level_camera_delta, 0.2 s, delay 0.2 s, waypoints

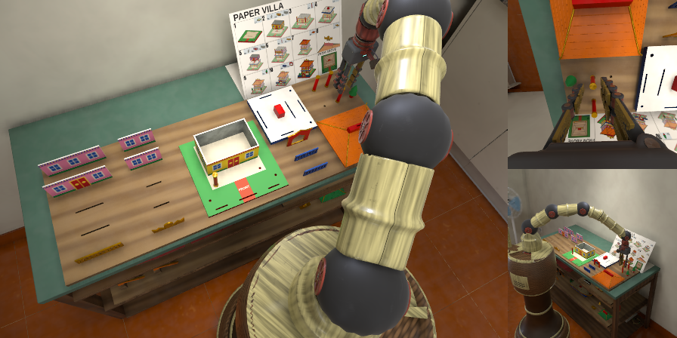R 364 875 810, -1 100 -1, -91 -1 -42, 36. Base. Camera 984, 5 88 47, 100 -6 0

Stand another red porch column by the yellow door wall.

R500523500501500498500 B501501500
